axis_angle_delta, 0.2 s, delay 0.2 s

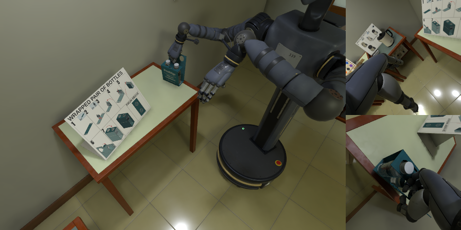R 348 -572 136, -20 -37 -91, 86 37 -34, 1, tips 18 35 106, 19 58 108, 7 43 74, -10 40 66, -21 39 59. L 508 -24 382, 0 0 -100, -100 0 0, 96, tips 15 12 123, 21 -106 124, 4 -106 125, -13 -107 122, -28 -104 102. Base. Camera 928 425 981, -29 -56 -78, -86 51 -5

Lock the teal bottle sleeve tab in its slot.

right position: -0.3 -0.2 -0.4; rotation: -0.41 0.91 0.00 5.0; gripper: 0.0; thumb: 0.0 0.1 0.0; index: -0.1 0.1 0.0; middle: 0.0 0.0 0.1; ring: 0.0 0.0 0.0; little: 0.0 0.0 -0.1
left position: 0.1 0.0 0.0
base: 0.0 0.0 0.0
